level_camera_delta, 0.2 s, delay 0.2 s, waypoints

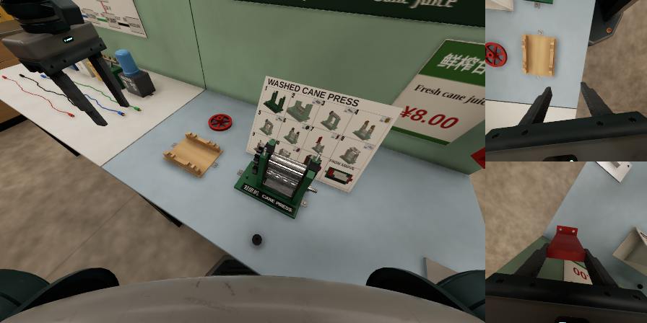R 760 242 313, -1 100 0, -100 -1 8, 80. L -332 247 350, 0 100 0, -26 0 -97, 69. Base. Head 0 52. Camera 1378, 0 80 61, 100 0 0

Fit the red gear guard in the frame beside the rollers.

R499443500500479500490 L500500500501500501500 B501500500
